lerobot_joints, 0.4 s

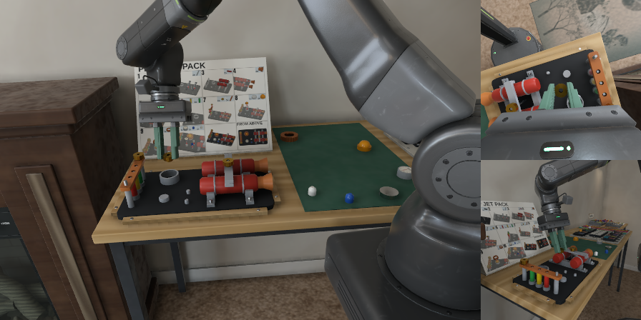R joints -47 52 65 18 75 -123, 437 411 920, -35 6 -94, 27 96 -4, 24. Torso joints 471. Camera -235 312 1229, 89 -9 -45, -13 -99 -4
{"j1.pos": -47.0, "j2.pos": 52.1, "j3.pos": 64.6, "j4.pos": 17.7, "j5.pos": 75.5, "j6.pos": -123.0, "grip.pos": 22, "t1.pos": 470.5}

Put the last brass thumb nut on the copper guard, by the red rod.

{"j1.pos": -53.4, "j2.pos": 57.6, "j3.pos": 53.7, "j4.pos": 20.2, "j5.pos": 82.2, "j6.pos": -127.1, "grip.pos": 0, "t1.pos": 470.5}
